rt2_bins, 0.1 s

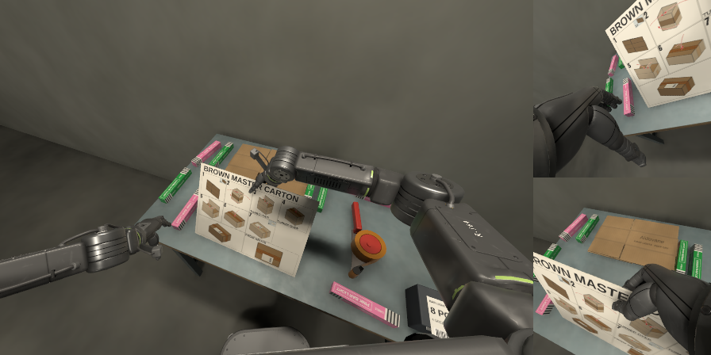R 537 16 231, -16 67 -73, 79 -36 -50, 0, tips 13 31 104, 18 40 105, 5 41 103, -11 40 102, -23 40 92. L 398 285 193, 0 0 -100, -100 0 0, 81, tips 13 10 103, 18 -89 104, 3 -90 105, -11 -90 102, -24 -88 86. Base. Head -4 48. Camera 132 -4 750, 66 -4 -75, -6 -100 0

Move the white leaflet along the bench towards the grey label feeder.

0 128 128 133 128 128 128 255 128 128 128 128 128 128 128 128 128 128 128 128 128 128 128 128 128 128 128 128 128 0 128 128 128 128 128 128 128 128 128 128 128 128 128 128 128 128 128 128 128 128
